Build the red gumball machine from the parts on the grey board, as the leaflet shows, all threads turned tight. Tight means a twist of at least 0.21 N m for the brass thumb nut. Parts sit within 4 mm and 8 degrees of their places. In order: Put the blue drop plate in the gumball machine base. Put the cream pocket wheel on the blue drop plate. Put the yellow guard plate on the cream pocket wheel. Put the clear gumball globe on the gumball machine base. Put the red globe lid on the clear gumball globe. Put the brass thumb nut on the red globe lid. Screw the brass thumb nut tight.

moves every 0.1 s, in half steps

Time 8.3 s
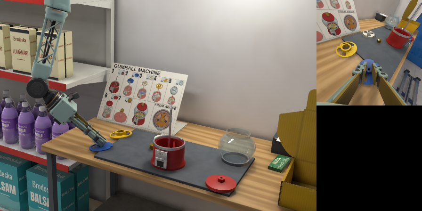C520 R445686658573568505517490402020e403513667

R502478499
R507458501496498502500
R517440503494496505500
R529424506487492510500
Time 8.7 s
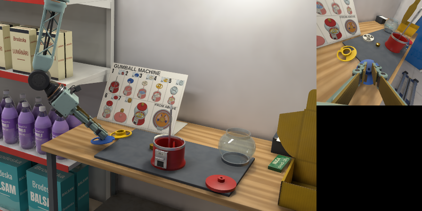C520 R447676659572570505519487403020e401504665

R544416509481486515500
R554414508477482522500
R561414508478480523500
R564418501483476525500
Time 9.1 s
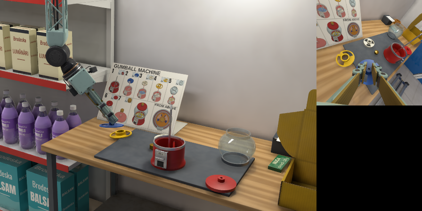C520 R458659660561579502534475409020e394478653

R566424496487474525500
R566434490492472526500
R564438486496470526500
R565444484501468522500
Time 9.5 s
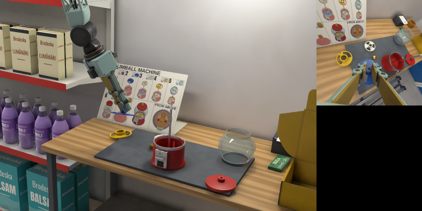C520 R471646658545589507556478420020e392462636

R563448480505468520500
R563452478506468519500
R564452482506466517500
R567450487508464514500
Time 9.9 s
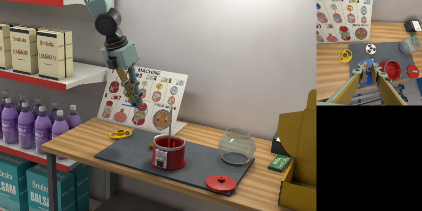C520 R483636653529594518576489436020e395458620

R562458481512464512500
R560462477516464510500
R556464474517464508500
R554470469520466504500
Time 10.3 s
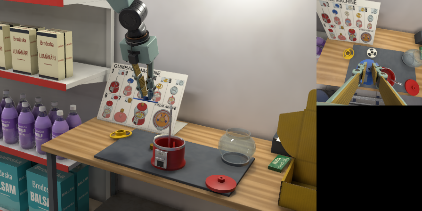C520 R495627648515594532590500457020e401461607

R552472465521466503500
R552476461522466501500
R551480457522466501500
R550484451525468497500
